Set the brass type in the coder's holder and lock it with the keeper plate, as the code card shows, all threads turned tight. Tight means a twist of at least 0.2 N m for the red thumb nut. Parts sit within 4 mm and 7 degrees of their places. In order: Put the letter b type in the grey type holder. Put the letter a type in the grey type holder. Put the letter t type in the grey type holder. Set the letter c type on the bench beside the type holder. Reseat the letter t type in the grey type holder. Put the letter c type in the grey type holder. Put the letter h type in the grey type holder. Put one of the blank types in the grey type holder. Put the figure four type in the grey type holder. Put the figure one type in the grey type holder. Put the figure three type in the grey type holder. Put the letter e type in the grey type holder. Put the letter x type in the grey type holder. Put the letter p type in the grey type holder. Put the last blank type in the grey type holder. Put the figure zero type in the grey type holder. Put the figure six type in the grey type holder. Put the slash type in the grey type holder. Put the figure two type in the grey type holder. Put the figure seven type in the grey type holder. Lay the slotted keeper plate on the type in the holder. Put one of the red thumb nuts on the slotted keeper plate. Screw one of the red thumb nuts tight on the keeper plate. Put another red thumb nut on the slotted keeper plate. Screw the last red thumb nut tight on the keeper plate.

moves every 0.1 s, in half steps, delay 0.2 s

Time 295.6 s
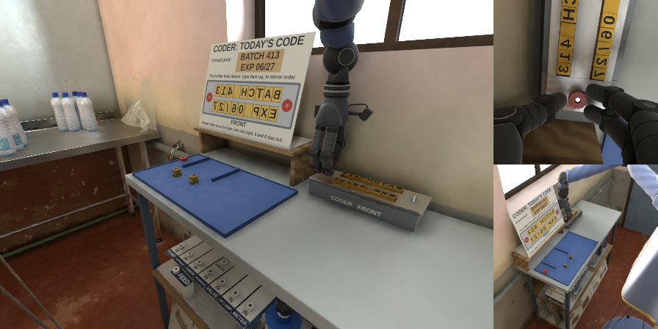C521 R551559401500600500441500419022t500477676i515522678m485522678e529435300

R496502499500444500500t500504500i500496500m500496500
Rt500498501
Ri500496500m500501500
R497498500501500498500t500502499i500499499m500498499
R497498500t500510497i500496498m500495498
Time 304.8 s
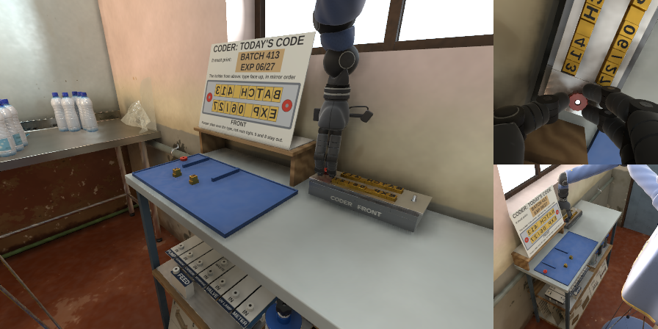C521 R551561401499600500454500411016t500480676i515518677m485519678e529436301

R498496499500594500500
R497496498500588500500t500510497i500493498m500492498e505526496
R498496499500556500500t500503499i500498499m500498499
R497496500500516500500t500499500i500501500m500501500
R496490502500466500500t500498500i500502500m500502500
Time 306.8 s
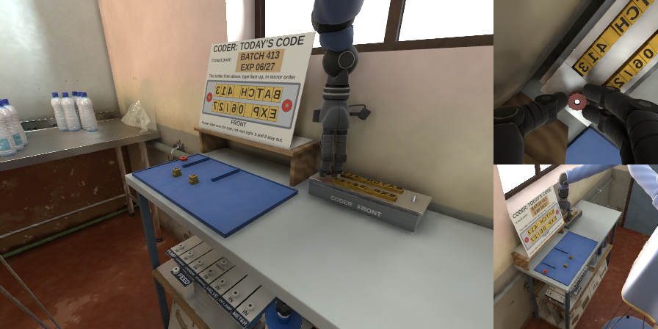C521 R551560401500600500488500401017t500479677i515518678m485519678e528432301

R498496499500590500500t500510496i500495498m500493498
R500498497500594500500t500511496i500493498m500491497
R498498499500596500500t500512495i500493497
R498496499499596502500t500514494i500492497m500490496e506530495
R498496499499594502500
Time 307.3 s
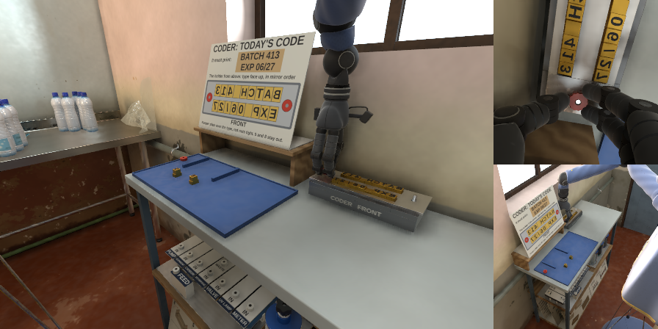C521 R552561401500600500433500426015t500481676i515517677m485518678e529437300

R497498498500588500500t500510496i500494498m500492497
R497496498500556500500t500503499i500498499m500497499
R497496500500514500500t500499500i500501500m500501500e499498504
R496490502500464500500t500497500i500503500m500502500e493472513
R496486502501426498500t500497500i500503500m500503500e492464514
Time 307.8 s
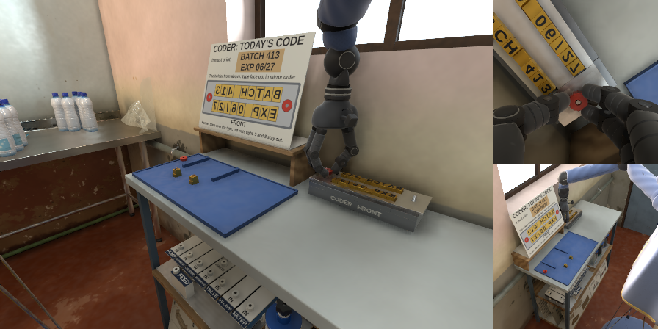C521 R552561400500600500400500491014t500481676i515517677m485518678e531444298

R496486502500408497500
R497492500498406499500
R496496502500406500500t500499500i500501500m500501500
R496498502500406500500t500502501i500499501m500498501e492478514
R497502500501406498500t500503499i500499500m500498499
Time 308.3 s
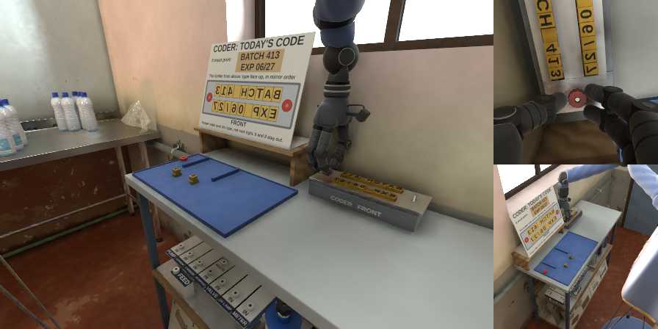C521 R551559400500600500422500437021t500477676i515520677m485522678e529435300

R496506502501412498500t500502500i500498500m500497500
R494506501500444500500t500502500i500496500m500495500
R496500499500478500500t500499501m500501501
Ri500501500m500501500
Rt500506498i500498499m500497498
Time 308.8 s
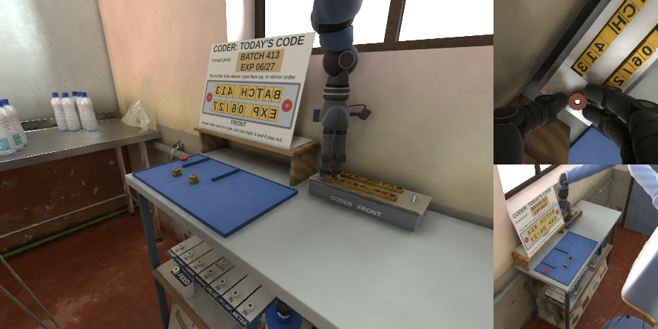C521 R551560401500600500487500401018t500479676i515519678m485519678e527430303

Rt500512495i500494497m500492496
R497498500498508499500t500510496m500492498
R497498500500540500500i500493498m500493498
R498496499500574500500e507524497
R500496497500590500500t500509497i500493498m500492498
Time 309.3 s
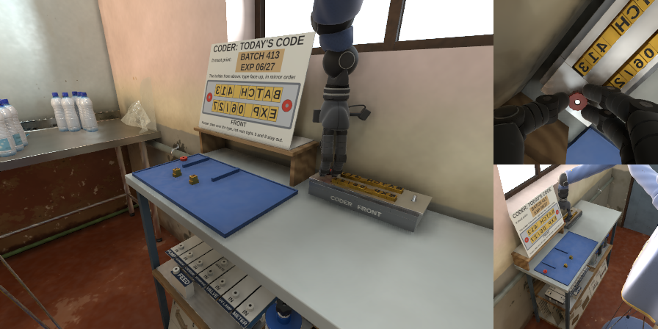C521 R551561401500600500488500401015t500480676i515518677m485518677e527430303

R498498499500594500500t500511496i500493498m500491497
R498498499500594500500t500512495i500492497m500490497
R498496499500594500500t500513495i500491497e507530497
R498496499500594500500
R498496499500590500500t500513495
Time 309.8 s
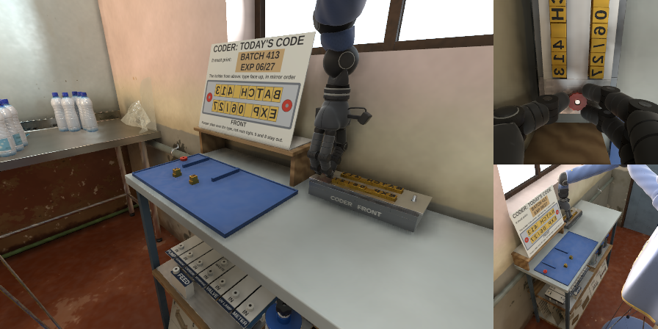C521 R551561400500600500421500439014t500480676i515517677m485518677e529437300

R498498499500556500500
R498496499500520500500
R497496500
hold
Rt500509497i500493498m500492497
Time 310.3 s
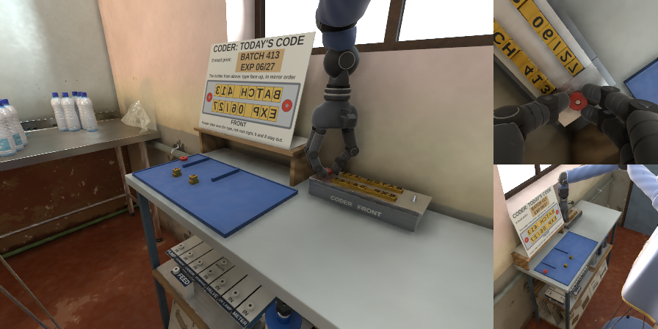C521 R552561400500600500400500494014t500481676i515517677m485518678e530442298

Rt500503499i500498499m500497499
R497496500500494500500t500499500i500501500m500501500
R497490500500462500500t500498500i500502500m500502500e497488508
R499486502501426498500t500498500i500503500m500503500e493472513
R496486502501410498500
R496492502498406499500i500501500
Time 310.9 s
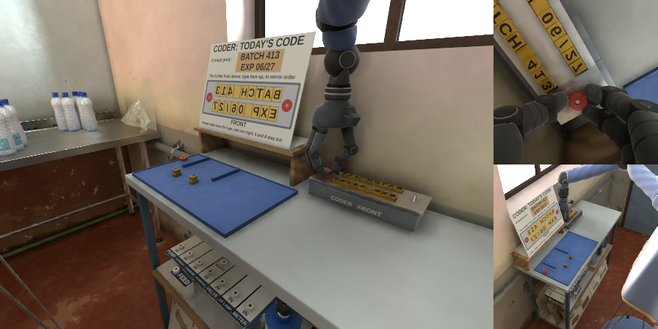C521 R552560400499600500403499475018t500479676i515519678m485520678e530441299

R496496502498406499500t500499500i500501500m500501500
R496500502500406500500e493478517
R496504499501406498500t500503499i500498500m500497499
R494506501501412498500t500503500m500497500
R494504501500444500500t500504500i500496500m500496500
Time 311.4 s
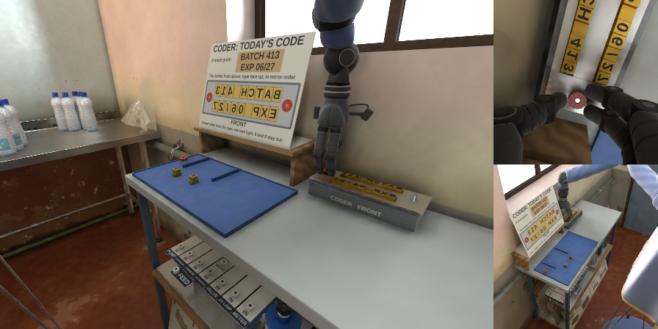C521 R552559401500600500456500410022t500477676i515521678m485522678e528433302

R497500500500478500500t500498501i500496501m500496501
Rm500502500
Rt500505498i500498499m500497499
Rt500512496i500495497m500494497
R497498500500508500500t500514495i500493496m500491497
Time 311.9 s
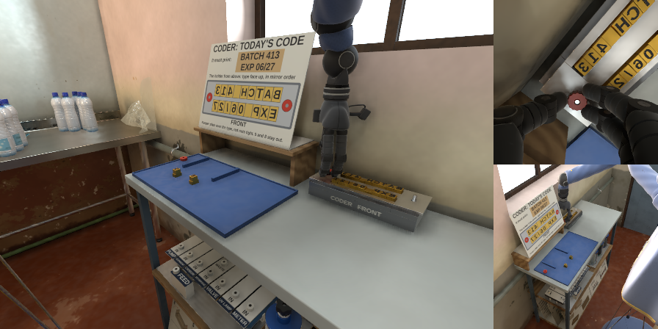C521 R551561401500600500489500401018t500477677i515517679m485519678e527430303

R497498500500540500500t500509497i500494498m500493498
R498498499500574500500t500509497m500493498e508528496
R498496499500590500500t500509497i500493498m500492498
R498498499500594500500t500511496i500492497m500491497
R498498499500596500500t500513495i500491496m500490496e507532493
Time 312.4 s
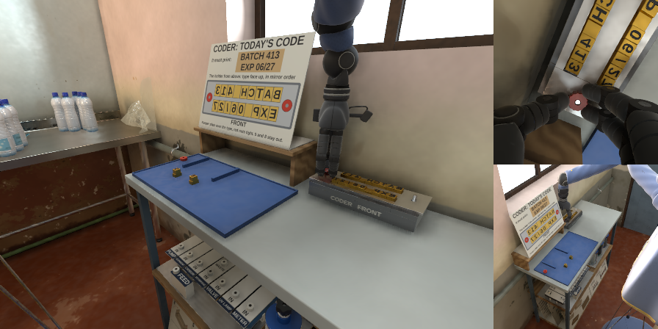C521 R551561401500600500462500408015t500480676i515517677m485518677e528432302

R498498499500596500500
R498498499500594500500i500491497
R498496499500588500500t500510497i500493498m500493498e506528495
R498496499500556500500t500503499i500498499m500497499
R497496500500514500500t500499500i500501500m500501500
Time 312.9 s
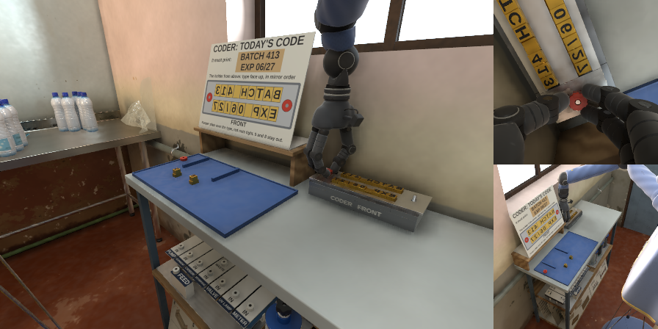C521 R552561400500600500405500470014t500481676i515517677m485518677e530440299

R497490500500464500500t500497500i500502500m500502500
R496486502500426500500t500497500i500502500m500502500
R496486502500408500500m500502500e492472514
R496492502500406500500e492472514
R497494500500406497500i500502500e493476517
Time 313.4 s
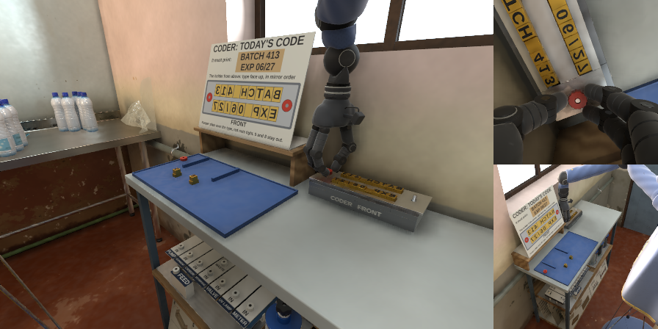C521 R552559400500600500409500459020t500478676i515520678m485520678e530439299

R496498502500406497500i500501500
R496504502500406500500t500504499i500498500m500498500
R494508501500412500500t500503500e494484515
R496506499500444500500t500504500i500496500m500496500
Rt500498500i500501500m500496500
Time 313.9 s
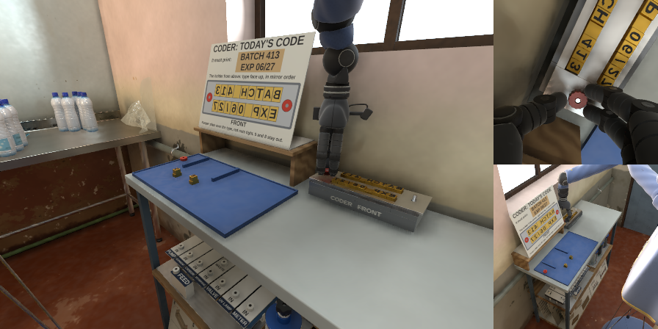C521 R551560401500600500472500404019t500478676i515520678m485520678e528432302

Rt500500501i500501500m500501500
R497498500500500500500t500505498i500497499m500497499
R497498500t500512496i500492498m500494498
R497498500500506500500t500508497i500494498m500495498
R498498499500538500500t500506498i500496499
R498498499500574500500t500507497i500496498m500495498
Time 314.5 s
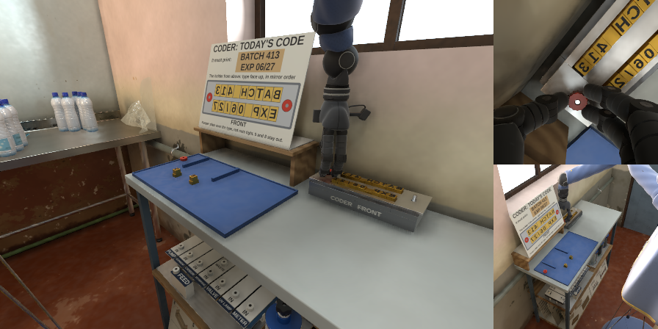C521 R551561401499600500488500401017t500479676i515519678m485519678e527430303

R498498499500592500500t500509497i500495498m500494498
R498498499500594500500t500510496i500494498m500492497e507530493
R498496499500594500500t500511496i500492498m500491497
R498498499500596500500t500513495i500491497m500490496
R498498499500596500500m500490497
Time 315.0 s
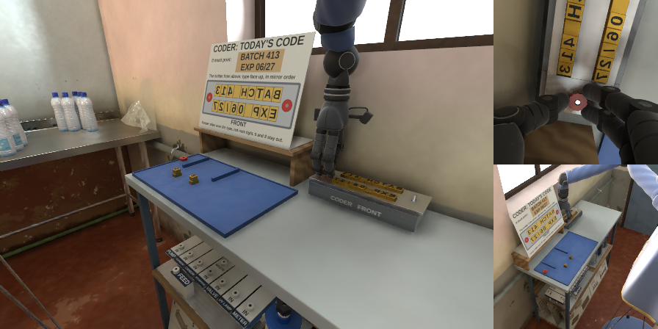C521 R552561401500600500433500426015t500481676i515517677m485518677e529436300

R498496499500588500500t500510497i500493498m500492498e505524496
R498498499500556500500t500503499i500498499m500497499
R497496500500514500500t500499500i500501500m500501500
R497490500500464500500t500497500i500502500m500502500
R498486503500426500500t500497500i500502500m500502500
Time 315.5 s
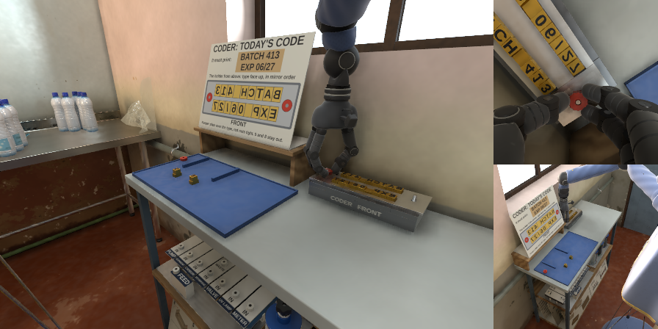C521 R552561400500600500400500491014t500481676i515517677m485518678e530441298

R496486502498408499500
R496490502498404499500t500499500e492472514
R496494502500406500500i500501500m500501500e492472514
R496498502500406500500t500502500i500500501m500499500
R496504499501406498500t500503499i500498499m500498499
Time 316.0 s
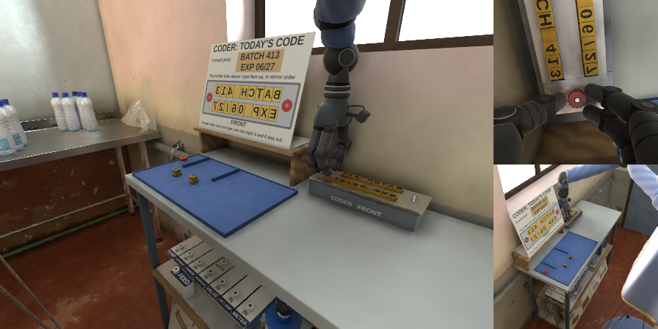C521 R552559400500600500422500437021t500477676i515520678m485521678e529436300

R494510501501412498500t500502500i500498500m500497500
R496508499500444500500t500504500i500495500m500496500
Rt500498501i500497501m500501501
Rt500503499i500498499m500499499
Rt500509496i500494497m500495497
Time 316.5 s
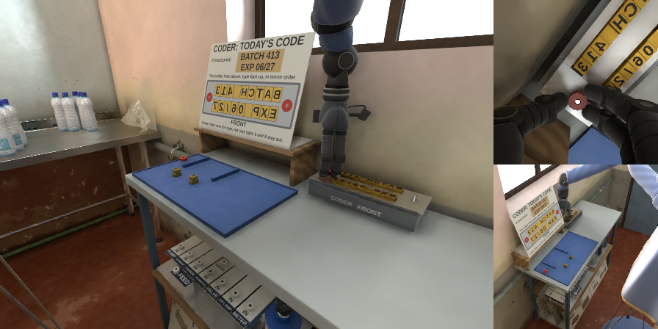C521 R551561401500600500487500401017t500479676i515519678m485519678e528431302

Rt500515494i500492496m500490496
R497498500500506500500t500513495m500491497
R498496499500538500500t500513495i500491497e503512500
R498496499500574500500
R498498499500592500500
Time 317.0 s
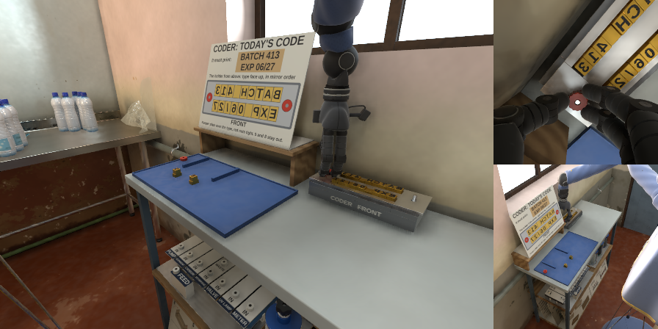C521 R551561401499600500487500401014t500481675i515517677m485518677e528431302

R498498499500596500500e508532496
R500496497500594500500
R498498499500594500500
R498498499500594500500
R498498499500588500500e505526496
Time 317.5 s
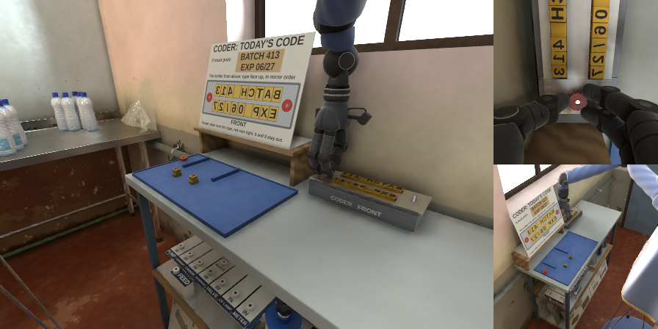C521 R552561401500600500421500439014t500481675i515517677m485517677e529437300

R498498499500556500500
R498498499500522500500
hold
hold
Rt500509497i500493498m500494498
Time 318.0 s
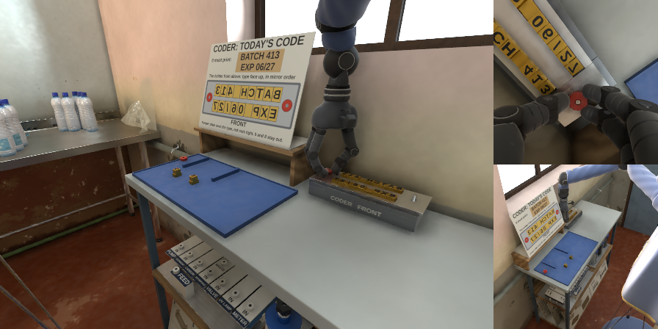C521 R552561400500600500400500494014t500481675i515517677m485518677e530442298

Rt500503499i500498499m500498499
R497496500500494500500t500499500i500501500m500501500
R497490500500462500500t500498500i500502500m500502500
R496484502500426500500t500498500
R496484502500408500500e493472513
R496490502501406498500e493472517
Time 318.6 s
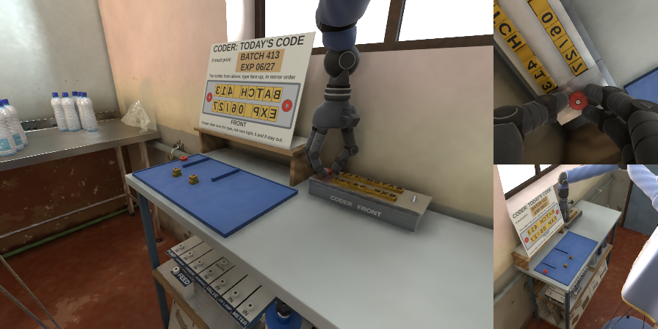C521 R552560400500600500403500476018t500479676i515520677m485520677e530441299

R496496502500406497500t500499500i500502500m500501500
R494500501500406500500t500501501i500500501m500500501
R496504502500406500500t500502500i500499500m500499500
R496508502501412498500t500501501i500498501m500499501
R496508499501444498500t500504500i500496500m500496500e496490512
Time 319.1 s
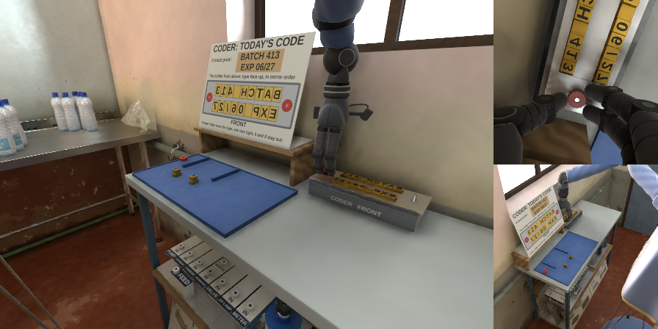C521 R551559401500600500448499414020t500478676i515520677m485520677e528433301

R496502499500478500500t500499500i500496500m500501500e497496510
Rt500502499i500499500m500499500
R497500500t500508497i500496498m500495498
Rt500514495i500492497m500491497
R497498500500508500500t500515494i500491496m500490496
R498498499500540500500i500491497
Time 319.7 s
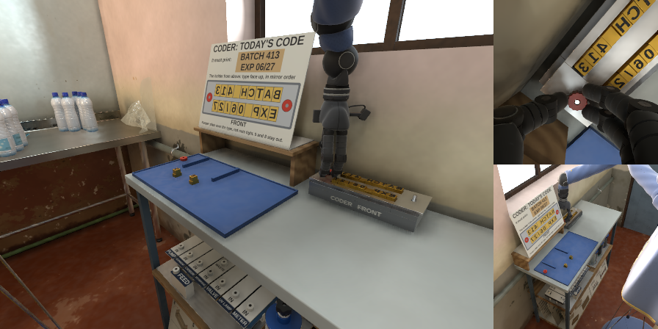C521 R551561401500600500489500401018t500479676i515518678m485519678e527430303

R498498499500574500500t500513495m500490497
R498498499500592500500
R498498499500596500500e508532496
R498498499500596500500
R497498498500594500500
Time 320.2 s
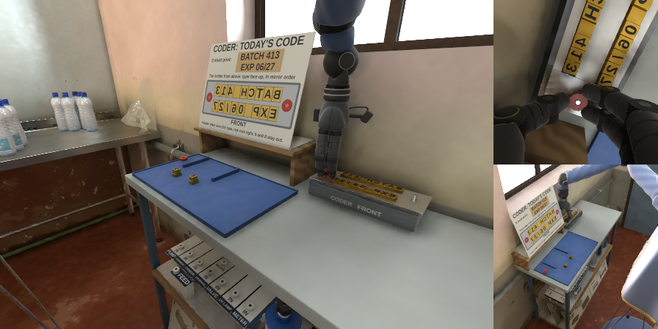C521 R551561401500600500454500411014t500481676i515516677m485518677e529435301

R498498499500594500500
R498498499500588500500t500510497i500494498m500492498e505526496
R497498500500556500500t500503499i500498499m500497499
R497498500500516500500t500499500i500501500m500501500
R496492502500466500500t500498500i500502500m500502500
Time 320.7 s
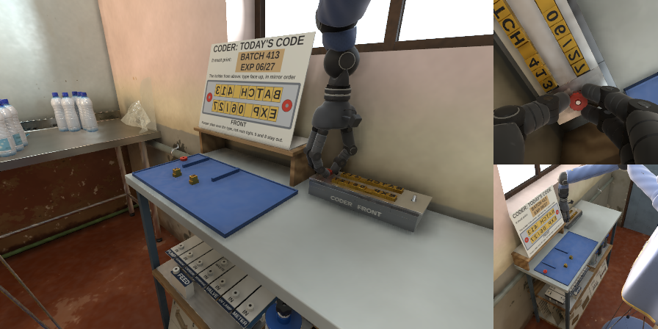C521 R552561400500600500403500478014t500481676i515516677m485518678e530442298

R496486502500426500500t500497500i500502500m500503500
R498484503500406500500e493472513
R496490502498404499500e492472514
R496494502500404497500e493476513
R496498502501406498500t500499500i500501500
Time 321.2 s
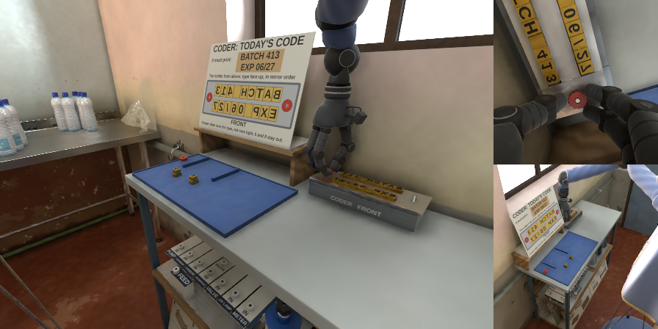C521 R552559400499600500412499452020t500478676i515519678m485521678e530438299

R496504502500406500500t500503499i500498499m500497499
R496512499500412500500t500502500i500498500m500497500e493484520
R496508499500444500500t500504501i500497501m500496501e495490514
Rt500498501i500502501m500500501
Rt500503499i500498499m500499499
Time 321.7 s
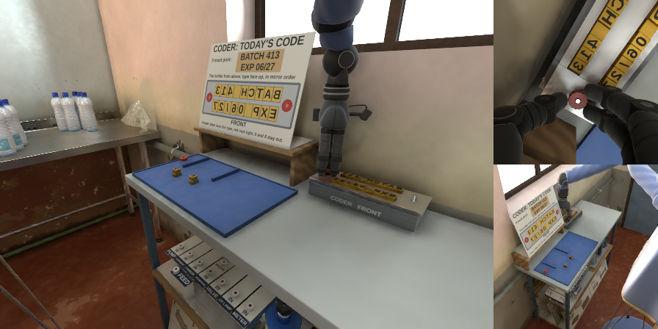C521 R551561401500600500479500402018t500479676i515519677m485520677e528432302

Rt500509496i500494497m500495497
Rt500514494i500490496m500492496
R497498500500506500500m500492497
R497498500500540500500i500491497m500491497
R498498499500574500500t500512496
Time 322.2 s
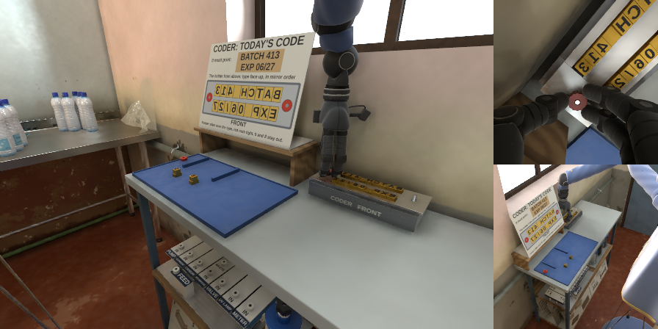C521 R551561401499600500488500401015t500480675i515517677m485518677e527431303

R498498499500592500500
R498498499500596500500e508532496
R498498499500596500500
R498498499500594500500
R498498499500594500500
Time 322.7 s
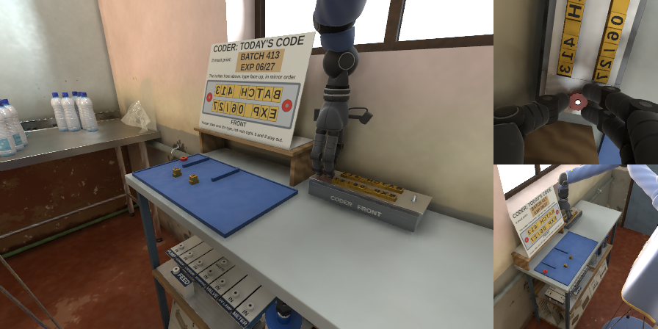C521 R551561401500600500433500426014t500481675i515517677m485518677e529437300

R498498499499588502500t500509497i500493498m500494498e504524501
R498498499499556502500t500503499i500498499m500498499
R497498500500516500500t500499500i500501500m500501500
R497492500500466500500t500498500i500502500m500502500
R497484500500426500500t500498500
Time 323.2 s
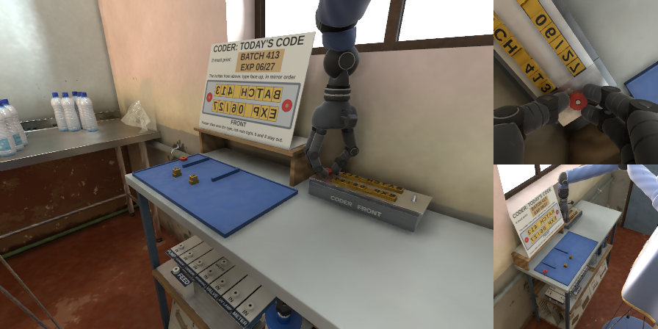C521 R552561400500600500400500490015t500481676i515518677m485518677e530442299

R496484502500406500500
R496490502500404500500e493474513
R496496502501406498500t500499500i500501500e492472514
R496498502501406498500t500500501i500500501m500499501
R494506501498406499500t500502500i500499500m500499500
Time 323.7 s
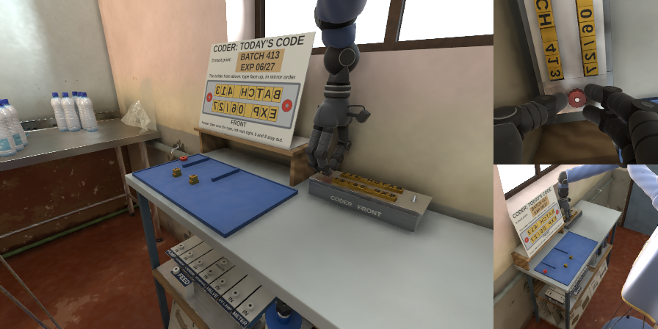C521 R551559400499600500422499437019t500479676i515520677m485520677e529437300

R496510502498412499500t500501501i500498501m500499501
R497508500500444500500t500504500i500496500m500496500
Rt500499500i500496500
Rt500501500i500499500m500499500
Rt500507497i500496498m500496498
